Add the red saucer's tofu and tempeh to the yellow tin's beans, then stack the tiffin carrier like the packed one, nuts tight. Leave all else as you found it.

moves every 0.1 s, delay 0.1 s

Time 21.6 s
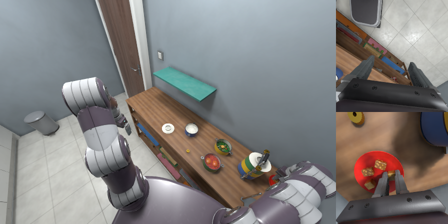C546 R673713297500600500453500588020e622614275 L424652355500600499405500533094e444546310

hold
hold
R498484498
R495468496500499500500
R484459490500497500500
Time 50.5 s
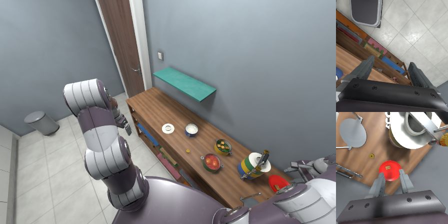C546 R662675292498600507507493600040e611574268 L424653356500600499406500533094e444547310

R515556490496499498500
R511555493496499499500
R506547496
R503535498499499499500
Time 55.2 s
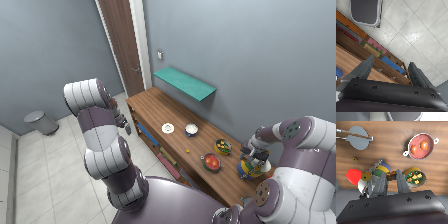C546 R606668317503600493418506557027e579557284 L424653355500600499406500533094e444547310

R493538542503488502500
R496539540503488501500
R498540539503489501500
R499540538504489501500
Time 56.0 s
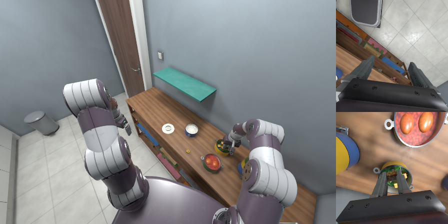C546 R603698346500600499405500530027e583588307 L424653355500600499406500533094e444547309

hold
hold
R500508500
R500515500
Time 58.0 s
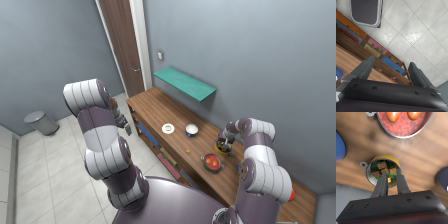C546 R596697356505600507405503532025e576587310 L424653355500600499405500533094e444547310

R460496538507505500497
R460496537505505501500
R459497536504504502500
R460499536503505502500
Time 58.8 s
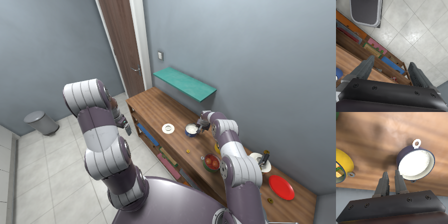C546 R564697386508598516411500545019e556600320 L424653355500600499406500533094e445547309

hold
R501499499501500500500
hold
hold
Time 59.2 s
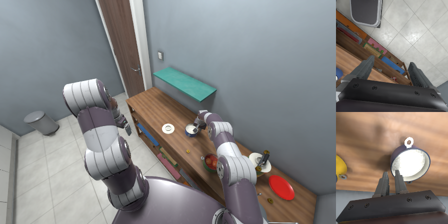C546 R562699389509598517412500547019e554605321 L424653355500600499406500533094e444547309

R501506500
R502513501
R503516500
R502514499
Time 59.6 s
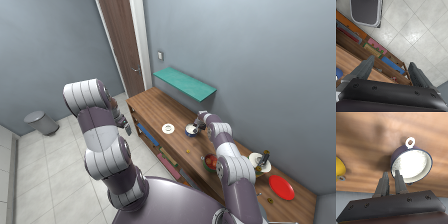C546 R562702390509598517412500547019e554608321 L424653355500600499405500533094e445547309

R501513499
R500511499
R500506499
R500501499
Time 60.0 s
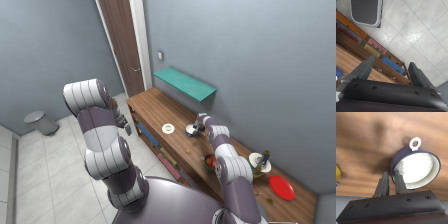C546 R562708390509598517412500547019e554613322 L424653355500600499406500533094e444547309

hold
R501499498500500500481
hold
hold
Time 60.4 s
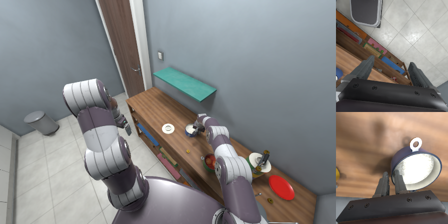C546 R562708390509598517412500547005e554614322 L424653355500600499405500533094e444547309

hold
hold
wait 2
R504486494499496501500
R508473486498492502500
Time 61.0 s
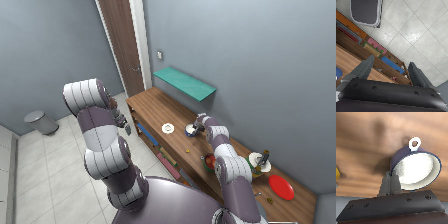C546 R562708389509598516411501546005e554614322 L424653355500600499405500533094e444547309

R516466475497488504500
R523469462495486505500
R527471455495485506500
R527472454496486505500
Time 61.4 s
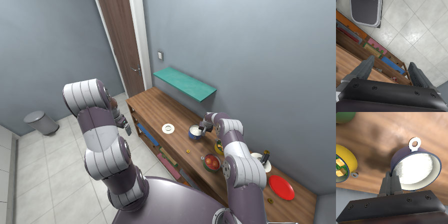C546 R569696378501599512404498529005e560597318 L424653355500600499406501533094e444547309

R527473454497488504500
R527473455497488504500
R526473454498488504500
R526473454499489503500
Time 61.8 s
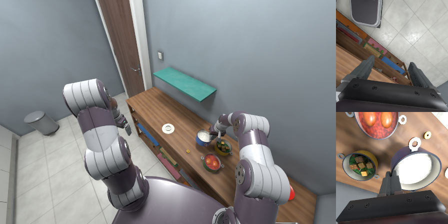C546 R579686359493599507401492511005e568581309 L424653355500600499405501533094e444547309

R527473453499489503500
R527474453499489503500
R526474454500489502500
R526475454501490502500
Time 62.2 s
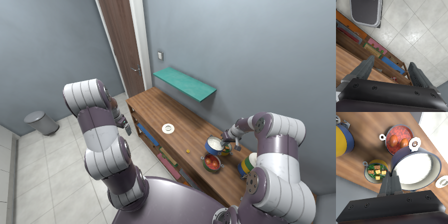C546 R590676341488599505401488495005e575568297 L424653355500600499405501533094e444547310

R526475453501490502500
R526476452501489501500
R526476453501489501500
R526477453501489501500
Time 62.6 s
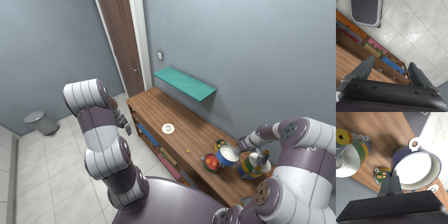C546 R600666322486599506403487480005e579558283 L424653355500600499405500533094e444547310

R526478452502489500500
R527479451502489500500
R527480451502489500500
R527482451503489499500
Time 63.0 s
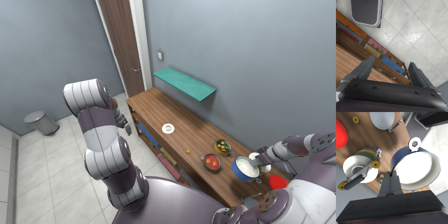C546 R611658303484598507408487464005e582552270 L424653355500600499405500533094e444547310

R527485450504488498500
R527487450504487498500
R528491450504486497500
R527497452505486496500
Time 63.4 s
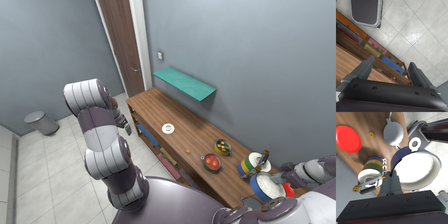C546 R622652283485598510415492447005e583549259 L424653356500600499406500533094e444547310

R522505461504487496500
R515510473503489497500
R507508485501493498500
hold
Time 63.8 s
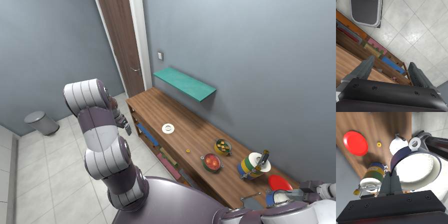C545 R629655270487598515426500433005e587550252 L424653356500600499406500533094e444547310

hold
hold
R499508503499501502500e510503504
R499518506499501503500
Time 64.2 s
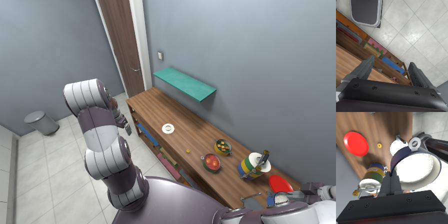C546 R630656269488598514426501433005e588551251 L424653356500600499405500533094e444547310

R499524505
R499524502
R499519500
R498514499
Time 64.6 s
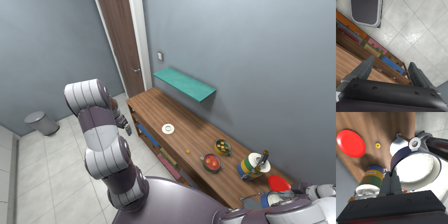C546 R629667271486598514426498433005e594556253 L424654355500600499405500533094e444548311

R499510498
R499508498
R499504499
hold
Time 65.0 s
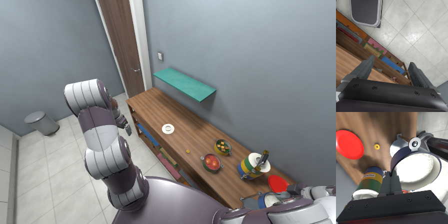C546 R629672271486598514426499433005e597559254 L424654356500600499405500533094e444548311

hold
R499498499
R499500499e498504500 Le502504496
R500510499
R499521499
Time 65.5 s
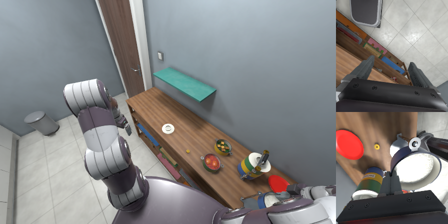C546 R629671271486598514426499433005e597558254 L424653355500600499405500533094e444547310

R500530499
R500536499
R500538499
R499538499
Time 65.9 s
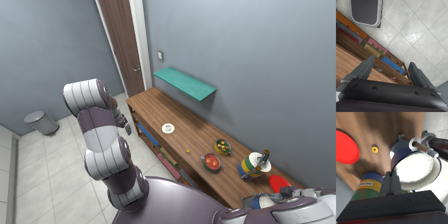C546 R629685271485598514426498433005e603566255 L424652356500600499406500533094e444547310

R499537499
R499536499499500500500
R499531499
R500522499
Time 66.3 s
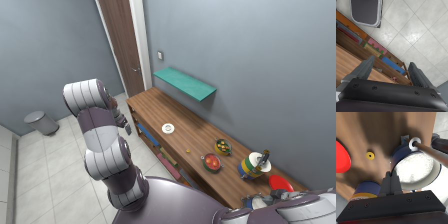C546 R629701271486598513426498433005e610579257 L424652356500600499406500533094e444547310

R499511499
hold
hold
hold
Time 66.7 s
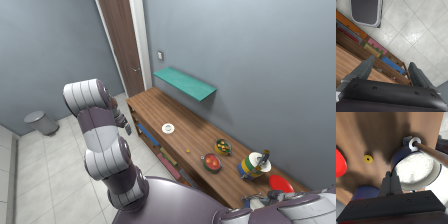C545 R630705271486598513426498433005e612584257 L424652356500600499405500533094e444547310

R500499500
hold
hold
hold
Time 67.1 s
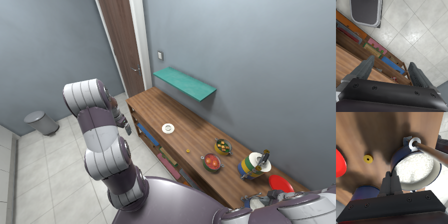C545 R629705271486598513426498433005e612584257 L424652356500600499405500533094e444547310

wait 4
R500498499500500500511
R500499499
hold
R499490500
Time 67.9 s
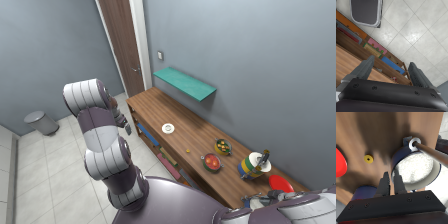C546 R630705271486598513426498433016e612584257 L424652356500600499405500533094e444547310

R498475501500501500500
R495460507500504500500
R490452515499507501500
R484450522498509502500
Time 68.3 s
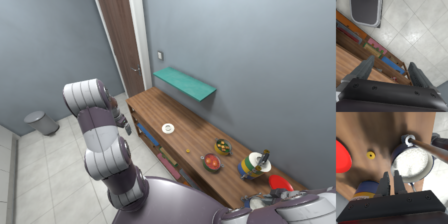C545 R629696272486598513424498435016e608576257 L424652356500600499405500533094e444547310

R478453525498512502500
R471458526497514502500
R464463526496515501500
R458470525495515501500
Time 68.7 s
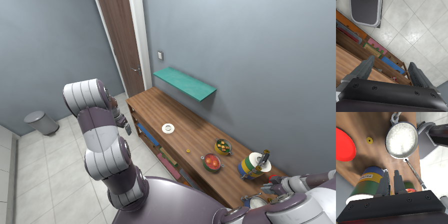C546 R621677282487598512414495448016e595560261 L424652356500600499405500533094e444547310

R453477524495516500500
R450486524495516500500
R447495523495516499500
R447503522496516498500
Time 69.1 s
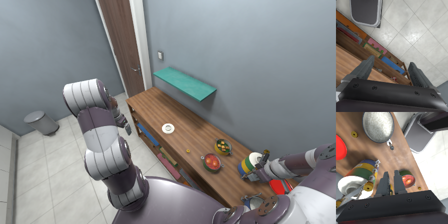C546 R603667292491599506405493469016e579551266 L424652356500600499405500533094e445547310

R447508522497515498500
R448512522497514498500
R448514522498513498500
R446514520499511499500
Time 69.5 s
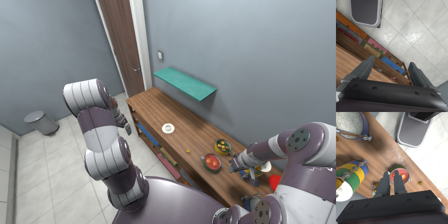C546 R582670302497600501400497491016e568550274 L424652356500600499405500533094e445547310

R445511517500510499500
R450507512500508500500
R459502506500505501500
R473500502501503501500
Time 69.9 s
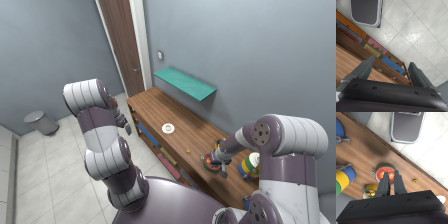C546 R561675309501600499400501505016e557552283 L424652355500600499405500533094e445547309

R488499500
hold
R500500499500500501500
R500500499
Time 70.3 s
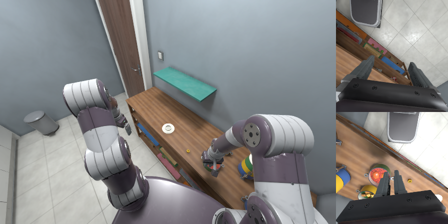C546 R554675310500600500400500508016e553552283 L424652356500600499406500533094e445547310

B499497496
B497491485
B493482470
B489473455
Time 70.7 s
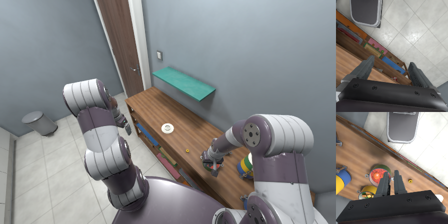C546 R555675310500600500400500508016e554553283 L424653355501600499406501533094e446547309

B485466443
B483460433
B481457427
B480455424
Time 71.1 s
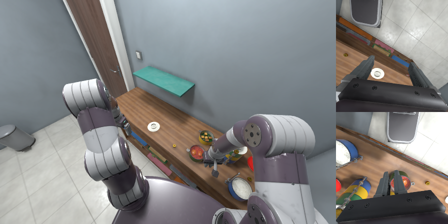C546 R554675309500600500400500508016e553552283 L424652355500600499406500533094e445547308

B480456425
B482458429
B484462436
B487469447
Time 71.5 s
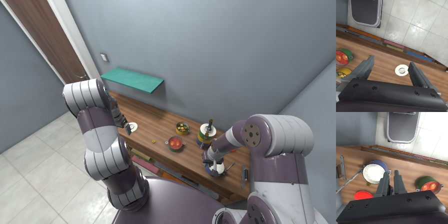C546 R554675310500600500400500508016e552552283 L424652355500600499405500533094e444547309

B490476459
B494485474
hold
hold
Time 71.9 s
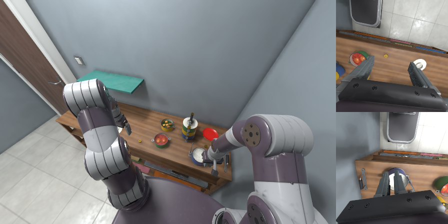C545 R553675310499600500400499508016e551553284 L423652356500600499405500533094e443547310

hold
hold
hold
hold
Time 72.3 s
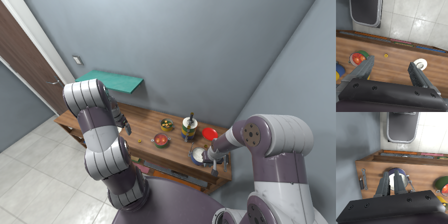C546 R554675310500600500400500508016e553553283 L424653355500600499406501533094e445547309

hold
hold
R502498500 L502501500500501500485
R512489505500500502500 L511507506500508500500
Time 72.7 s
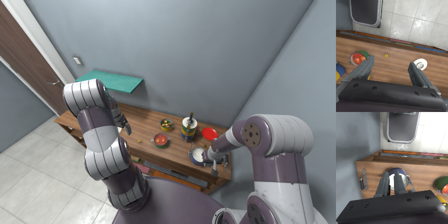C546 R554675310500600500400500508016e552553284 L424652356500600499406500533094e445547310

R525480511499500504500 L521514514500517500478
R537475517496500505500 L531520520500524500500
R543476521493500505500 L536524524501527500487
R544483529494500503500 L538526526501529500500
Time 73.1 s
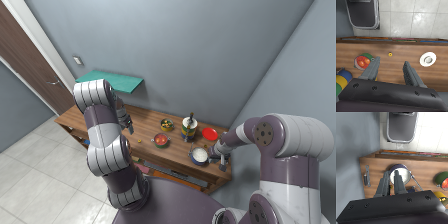C545 R563668314495600498400495508016e559550282 L431658361500600499414501552064e447550316

R541493536496500500500 L539527526501530500488
R533510540501501496500 L538526525501530499500
R524524542505501494500 L538525526501529499489
R514527537507500494500 L538525525501529499500
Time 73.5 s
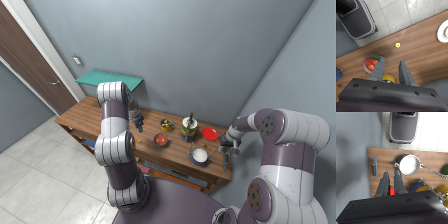C546 R579665328493599493401494509016e567556289 L447669371500600499443501582039e453558327

R507522528506500495500 L539525525501529500491
R502513515 L538525526501529500500
L538525526501529499500
L538525526501530499500
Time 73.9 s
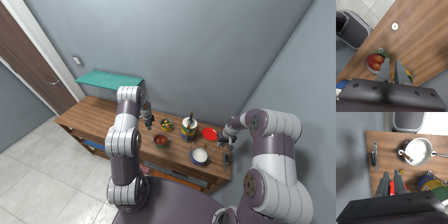C546 R583674340499600499400499509016e568564297 L462680382499600499481501598019e462569336

L538525526501530499500
L538526525501529500500
L536526524501528500500
L529523519501525499500
